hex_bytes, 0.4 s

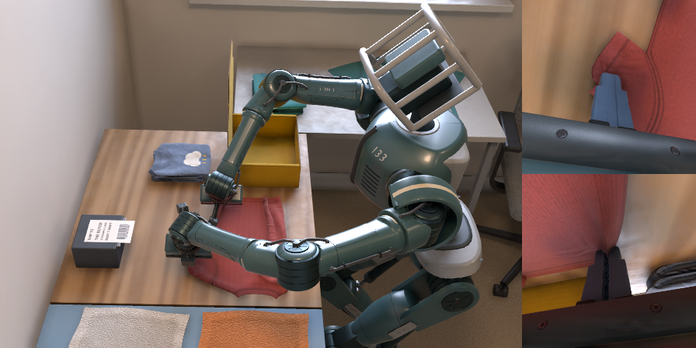R -71 1203 1256, 0 81 58, -100 0 0, 3. L -141 1203 1041, -1 93 37, 100 1 0, 0. Base. Camera 1220, 2 66 75, 100 -3 0

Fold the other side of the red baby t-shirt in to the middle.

7F77EA7F8800800800F2B806816802800800800FFF800800800
